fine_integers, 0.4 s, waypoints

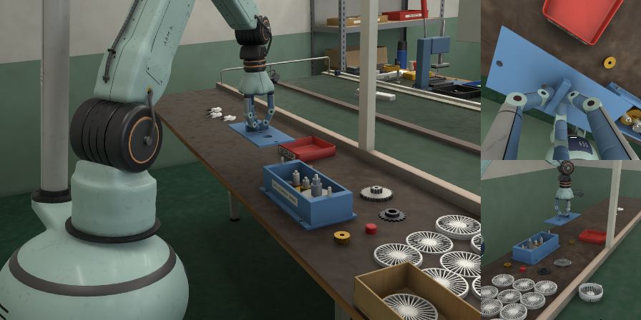R 436 230 125, 0 -1 -100, -25 -97 1, 6, tips 0 -19 146, 3 4 145, -6 4 144. Camera -306 -776 466, 53 78 -33, 82 -58 -7
43640,23017,12525,31110,-3883,-25,582,0,-1944,14596,341,428,14537,-648,436,14414

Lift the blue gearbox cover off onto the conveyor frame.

43983,24582,8108,31165,-3882,1,2339,0,724,13083,-2409,-1385,11789,2071,-1247,11956
